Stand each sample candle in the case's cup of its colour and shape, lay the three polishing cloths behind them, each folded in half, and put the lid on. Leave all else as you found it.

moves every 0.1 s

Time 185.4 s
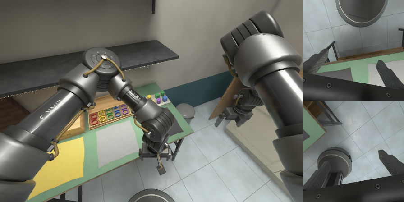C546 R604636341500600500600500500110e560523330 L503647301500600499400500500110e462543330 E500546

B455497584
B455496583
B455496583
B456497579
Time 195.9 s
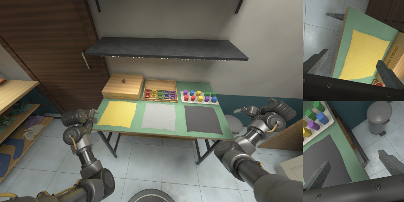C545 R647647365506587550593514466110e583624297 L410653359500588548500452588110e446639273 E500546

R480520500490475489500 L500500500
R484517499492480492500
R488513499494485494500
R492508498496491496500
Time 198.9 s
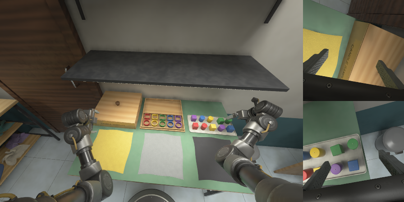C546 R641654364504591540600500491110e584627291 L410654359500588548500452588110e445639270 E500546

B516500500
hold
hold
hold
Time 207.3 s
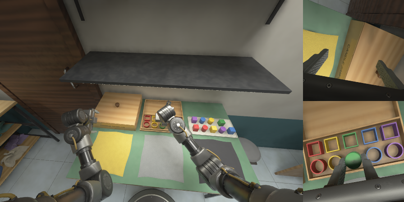C545 R520663367504591541600500491035e563634285 L410654359500588548500452588110e445640272 E500546

R498507500
hold
hold
hold
R499501499
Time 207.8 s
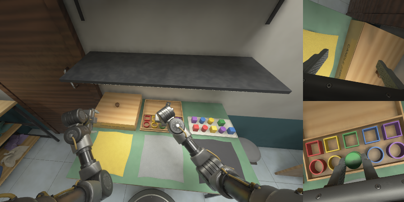C545 R520664367503591541600500491035e563635285 L410654359500588548500452588110e445640272 E500546

R499502499
R500505499
R500506500
R500508499
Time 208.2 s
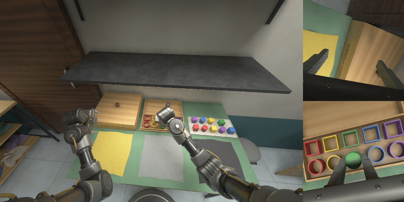C545 R519666367503591541600500491035e563635284 L410653359500588548500452588110e445640272 E500546

R500508499
R500509499
R500509500
R500508500
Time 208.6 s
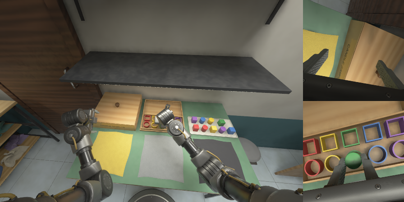C545 R519670367504591541600500491035e564635284 L410653359500588548500452588110e445640272 E500546

R501506500
R500504500
R500502500500500500510
R500500500500500500508
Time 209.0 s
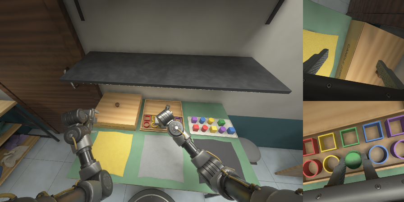C545 R519671367504591541600500491035e564635283 L410653359500588548500452588110e445640272 E500546

hold
hold
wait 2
R500491500
R501482500
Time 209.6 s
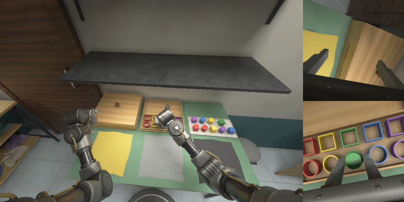C545 R519670367504591541600500491043e564635283 L410653359500588548500452588110e445640272 E500546

R507474501
R517473501
R533479501
R546488502500499500500
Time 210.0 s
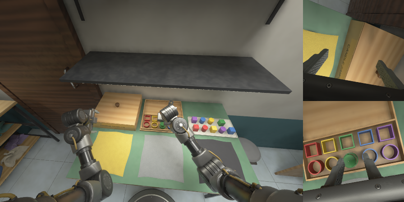C545 R525661367503591541600500491043e564635283 L411654359500588548500452588110e445640272 E500546

R556496502500498500500
R559499503
R559500503500498500500
R558500503500498500500
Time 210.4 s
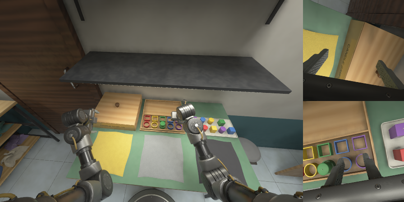C545 R546660368502591541600501494043e566638276 L410653359500588548500452588110e445640272 E500546

R559500503500497499500
R559499503
R560499504501498499500
R559500503500498500500
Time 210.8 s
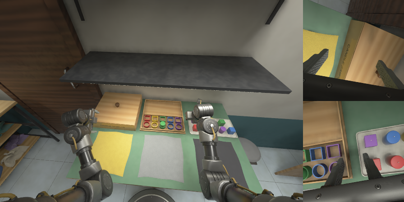C545 R568660369501591541600501497043e564639275 L410653359500588548500452588110e445640272 E500546

R558500503500497500500
R558499504
R558500504500498499500
R559499504500498499500
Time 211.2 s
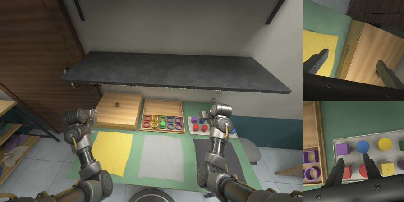C545 R590660370499591541600501501043e563637280 L410654359500588548500452588110e445640272 E500546

R559500503500497499500
R559499503
R557500503
R554502503500499500500
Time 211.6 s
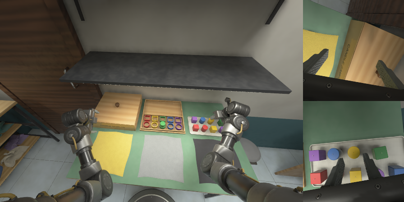C545 R609660371498591541600501503043e570632289 L410653359500588548500452588110e445640272 E500546

R546508502
R537513502
R522517501
R511518500
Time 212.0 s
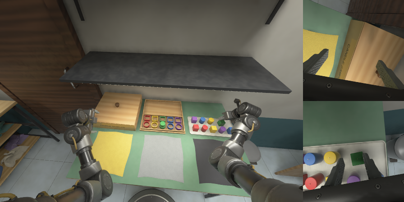C545 R626664372497591541600501505043e578629292 L410653359500588548500452588110e444640272 E500546

R503517499
R501514500
R500511500
R500509500
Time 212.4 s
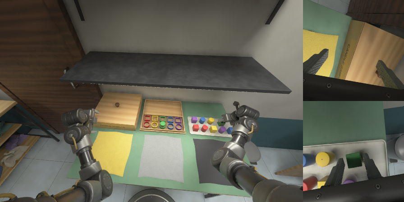C545 R627670372498591541600501504043e580629291 L410653359500588548500452588110e445640272 E500546

R500508500
R500506500
hold
hold
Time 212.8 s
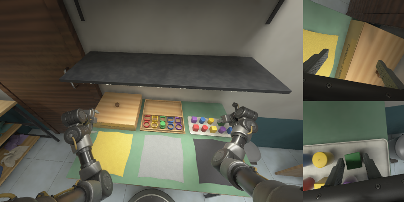C545 R627672372498591541600501504043e580630290 L410653359500588548500452588110e445640272 E500546

hold
R500500500500500500495
hold
hold
R500500500500500500495
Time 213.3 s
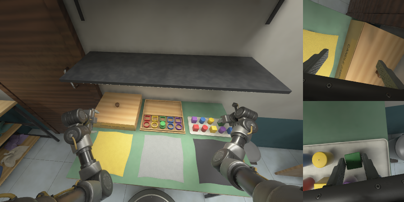C545 R627673372498591541600501504036e580630290 L410653359500588548500452588110e445640272 E500546

R500500500500500500495
R500500500500500500495
R500500500500500500495
hold
R500500500500500500495
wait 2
R500492500
